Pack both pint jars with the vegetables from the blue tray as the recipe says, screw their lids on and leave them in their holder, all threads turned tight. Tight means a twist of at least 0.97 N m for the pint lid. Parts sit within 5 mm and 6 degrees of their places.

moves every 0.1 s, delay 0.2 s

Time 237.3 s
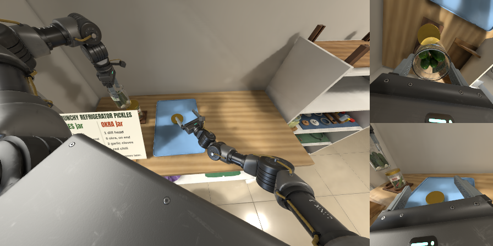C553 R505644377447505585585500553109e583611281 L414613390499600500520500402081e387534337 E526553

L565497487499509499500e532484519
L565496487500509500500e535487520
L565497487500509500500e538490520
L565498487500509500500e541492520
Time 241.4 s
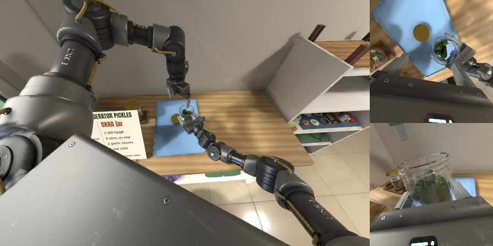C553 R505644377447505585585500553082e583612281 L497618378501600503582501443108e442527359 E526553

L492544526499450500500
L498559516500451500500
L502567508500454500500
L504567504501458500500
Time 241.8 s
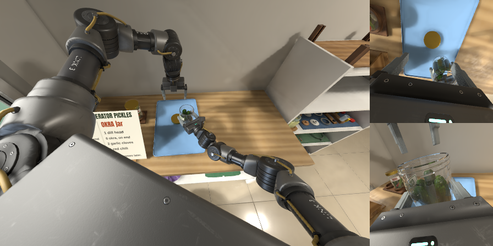C553 R505644377447505585585500553082e583611281 L491628391500600500599500511108e443537361 E526553

L503562501501467500500
L503554501501477500500
L502543500501488500500
L501532499
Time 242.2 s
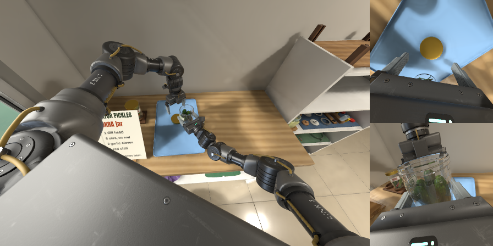C553 R505644377447505585585500553082e583611281 L492654394500600500576500565108e448557362 E526553

L501517499
L501505499
hold
hold
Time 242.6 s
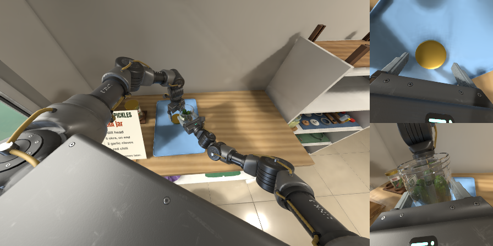C553 R505644377447505585585500553082e583612281 L492668394499600500569500573108e452567360 E526553

hold
L499505499500507499500
L498511498500513499500e503502501
L498516498500511500500
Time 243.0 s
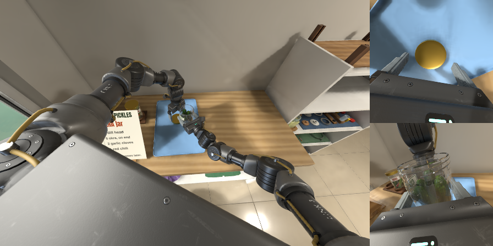C553 R505644377447505585585500553082e583612281 L492668394500600500569500573108e452567360 E526553

L500518499500506500500
L501517499
L500514499500501500467
L500507500
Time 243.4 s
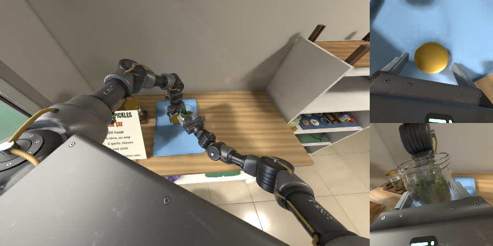C553 R505644377447505585585500553082e583612281 L492674394500600500578500563108e454570360 E526553

hold
hold
L500499499
hold
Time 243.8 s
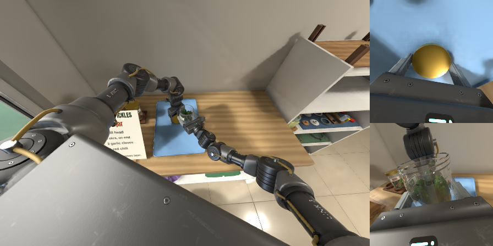C553 R505644377447505585585500553082e583612281 L492678394500600500579500562090e455572359 E526553

L500497500
L500482500500499500500
L499465500500497500500
L498450504501490499500
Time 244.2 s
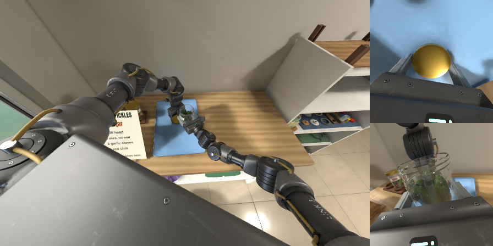C553 R505644377447505585585500553082e583612281 L492677394500600500578500562089e455572359 E526553

L497443508501482498500
L495439515502468497500
L495439520504457496500
L501438523505453495500e488470501
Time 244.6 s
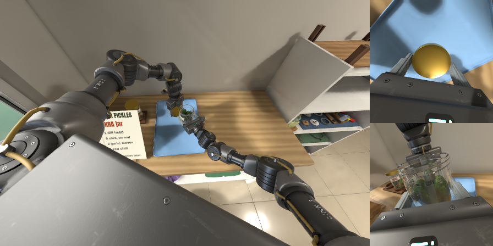C553 R505644377447505585585500553082e583612281 L491657396502600502565497576089e448561362 E526553

Re500500500 L508437523505453494500e498461500
L517440514505454494500e508454499
L523446501504454496500e517453497
L524462479500452498500e522461496
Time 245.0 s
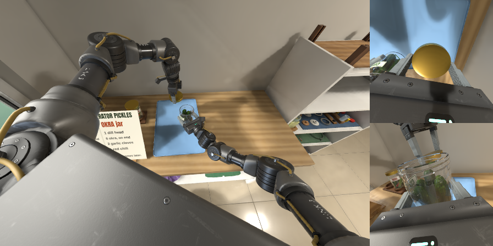C553 R505644377447505585585500553082e583612280 L494628406506599513496487599089e443543361 E526553

L522478460496450499500e523468495
L519490447492449499500e519475495
L517497442491449497500e511487497
L515503443491453496500e504496499
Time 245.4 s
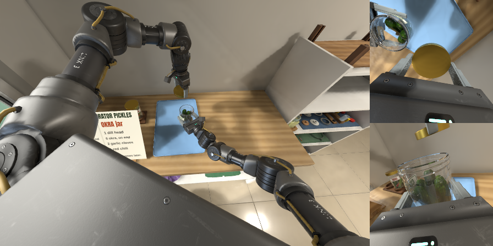C553 R505644377447505585585500553082e582612281 L501617395499599513440489579089e449531360 E526553

L513508449492459496500e500501500
L509515467495473497500
L505522484497487498500
L502517495
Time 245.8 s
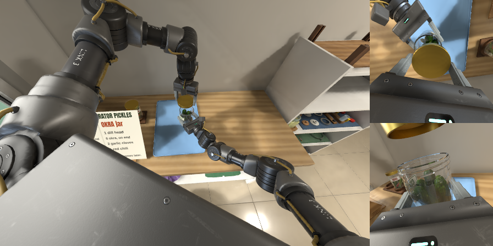C553 R505644377447505585585500553082e583612281 L507619374499600502405499530089e453528360 E526553

L500507499
hold
hold
hold
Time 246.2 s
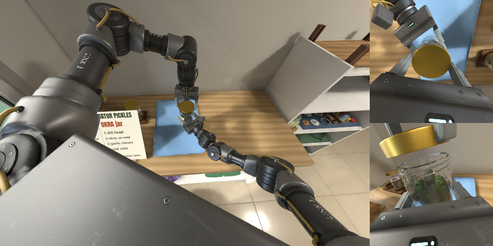C553 R505644377447505585585500553082e583612280 L508624372500600500403500524089e452532360 E526553

hold
hold
L501503500
L501505500
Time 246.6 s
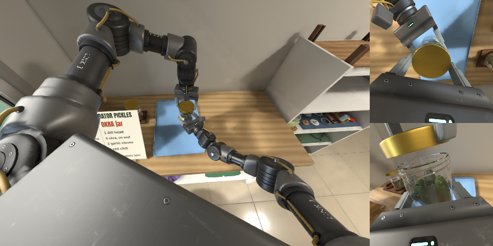C553 R505644377447505585585500553082e583612281 L508624372500600500403500524089e452532360 E526553

L501505500500500501500
L500505499
L500506499
L500506499
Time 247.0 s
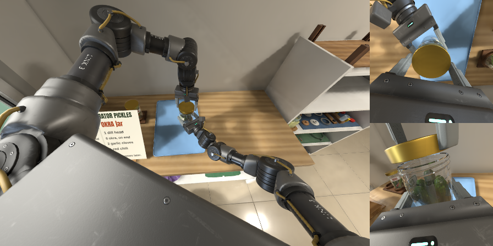C553 R505644377447505585585500553082e583612281 L508626372500600500403500524089e453533361 E526553

L500505500
L500505500
L500505499
L500506499
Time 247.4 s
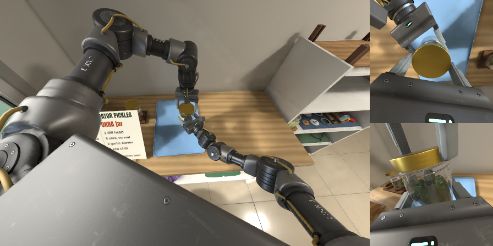C553 R505644377447505585585500553082e583612281 L508629372500600500403500524089e454535361 E526553

L499506499
R500500499500500500500 L500499499500500500500
L499498500
hold
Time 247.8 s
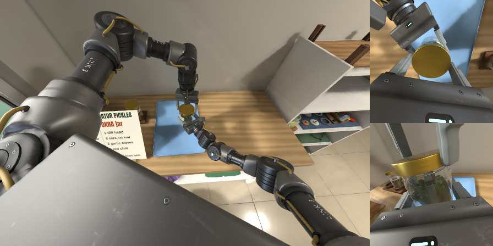C553 R505645377447505585585500553082e583612281 L508630372500600499403500524089e454536361 E526553

hold
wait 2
L499499500501500500500
L499500500501501501500
L499500500501505501500
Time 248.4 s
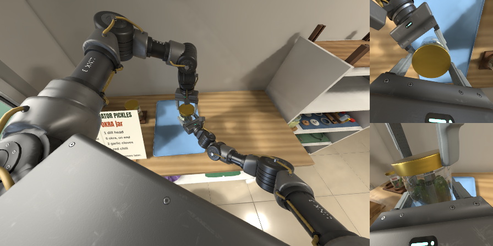C553 R505645377447505585585500553082e583612281 L508630372500600499403501524089e454536361 E526553

L499500500501524501500
L499500500501545501500
L499500500501558501500e506489498
R500498499 L499500500501561501500
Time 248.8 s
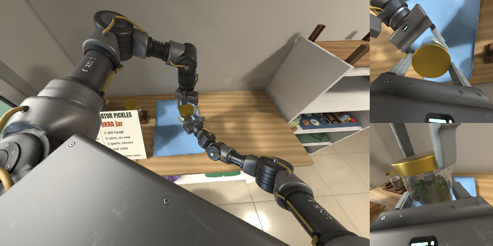C553 R505645377447505585585500553082e582612281 L508630372500600500415501553089e454535361 E526553

L499500500501561502500e509487497
L499500500501561502500
L499500500501561502500
L499500500501562502500e505496499
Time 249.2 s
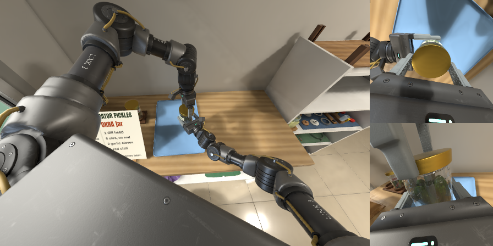C553 R505645377447505585585501553082e582612281 L508631372500600500475500597089e455532360 E526553

L499500500501562502500
L499500500501561502500e502501500
L500500500501562501500
L500501499500561501500e501501500
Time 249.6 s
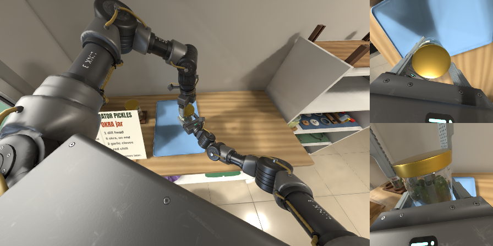C553 R505645377447505585585500553082e582612281 L508631372499600500559500581089e457530360 E526553

L500500499500561501500
L499500499501561501500e500500500
L499500499501562501500
L499501499500561502500e501501500
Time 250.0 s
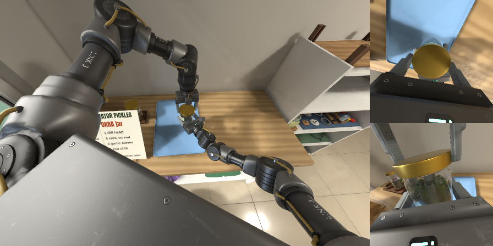C553 R505645377447505585585501553082e582612280 L508631372500600501600500508089e457529360 E526553

L499500500500561502500
L499500500500561502500e502500500
L499500500501562502500e501500500
R501499499500499499500 L498501499501561502500
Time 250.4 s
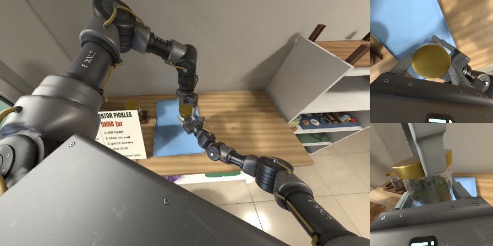C553 R505644377447505585585501553082e582612281 L509631372501600501570500428089e457529359 E526553

R500499498500492499500 L498501500501561502500e501501500
R499499497500485500500 L499500500501561502500
R499499497499481500500 L499501501501562502500e501504501
R499499497499481500500 L499501501501562502500
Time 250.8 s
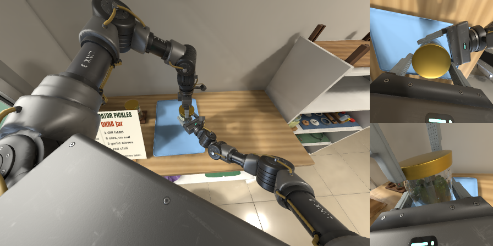C553 R505644377441504581581500559082e583611281 L509631372502600501491501400089e456529360 E526553

R499499497499482500500 L499500501501561501500
R499499496499483500500 L498500500501559501500
R499499496499484501500 L498500500501551501500
R499499496499485501500 L499500500501540501500
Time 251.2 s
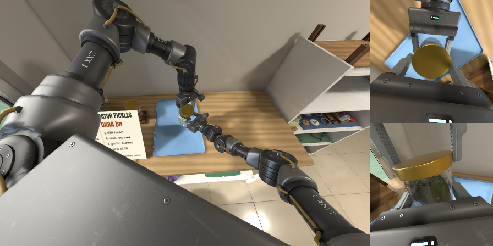C553 R503645376423505563563499578082e584606285 L508631372501600500418501443089e457529359 E526553

R499499496499485501500 L500500499500525501500
R499498495499485500500
R500498495499488500500 L500499497
hold
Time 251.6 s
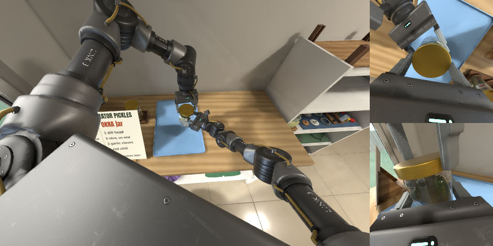C553 R503645376414505550550499587082e578605287 L508632373501600501402501481089e458527359 E526553

R500498496499493500500
hold
hold
hold
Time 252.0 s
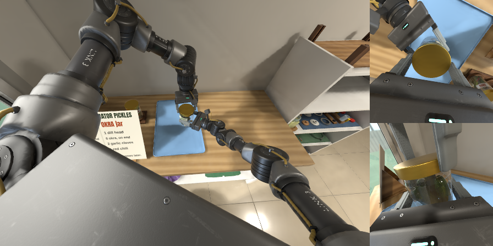C553 R503645376412505548548500588082e577604288 L508632373501600501402501481089e458526359 E526553

R500499496499494500526
hold
hold
hold
hold
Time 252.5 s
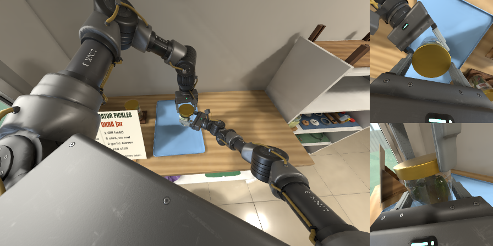C553 R503645376412505547547500588090e577604288 L508632373500600500401500484089e458527359 E526553

hold
hold
R500499499
hold
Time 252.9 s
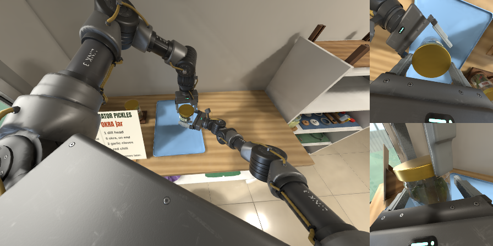C553 R503645375410505543543500590108e575604288 L508632372500600500401500487089e459526359 E526553

hold
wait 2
L500483499500495500500
L500467499500490501500
L500455499501487501500
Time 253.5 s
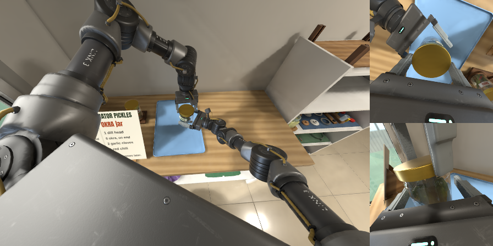C553 R503644375410505543543500590108e575604288 L508631372500600500401500486089e459526359 E526553

L498453499501486500500
L488457505500484500500
L474466513500484500500
L457481521500485500500
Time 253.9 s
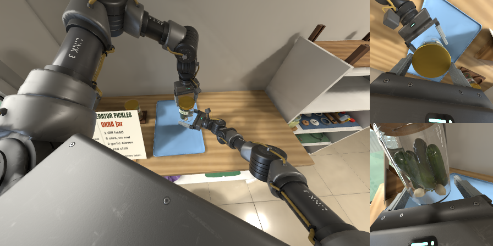C553 R503644375410505543543500590108e575604288 L507614373500600501405500468089e456517356 E526553

L446493526500487500500e454506500
L441498528500488500500e453510499
L440499528500488500500e456508496
L441498528501488500500e462505494
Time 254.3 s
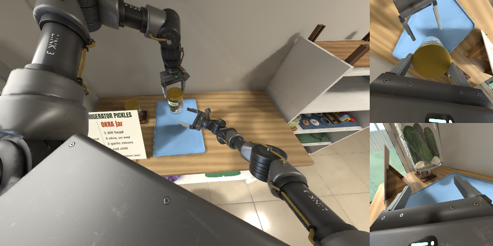C553 R503644375410505543543500590108e575604288 L490608381500600500414500449089e441514355 E526553

L441499527501488500500e466505494
L441498526500488500500
L440499525500487500500
L438499521500486501500
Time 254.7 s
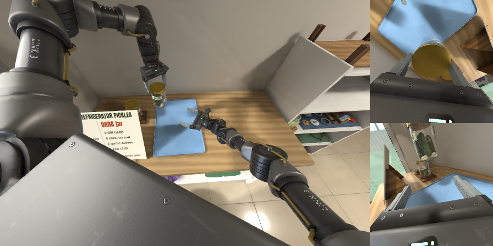C553 R503644375410505543543500590108e575604288 L462608395500600500425500433089e421518352 E526553

L437500516501485501500
L437499509501484500500
L435499503501482500500
L436500495500481500500
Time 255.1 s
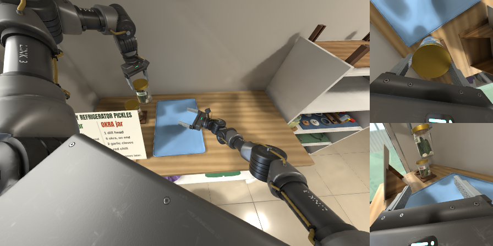C553 R503645375410505543543501590108e575604288 L439609401500600500439500421089e413520349 E526553

L436501491500480501500
L436501489500479501500
L438502488500480500500
L442505488500481500500
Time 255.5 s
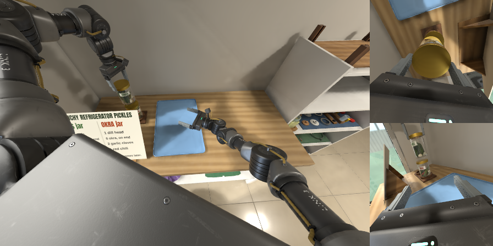C553 R503645375410505543543500590108e576604288 L413609400500600500463500407089e399524343 E526553

L449509489500484500500
L467519493500490501500
L485528497500495501500
L497533500e498521503
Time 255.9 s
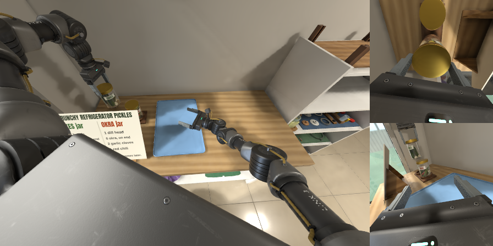C553 R503645375410505543543500590108e576604288 L390613396500600500487500401089e388530336 E526553

L501533500e498524503
L501533499
L501533499
L501530499e502517504
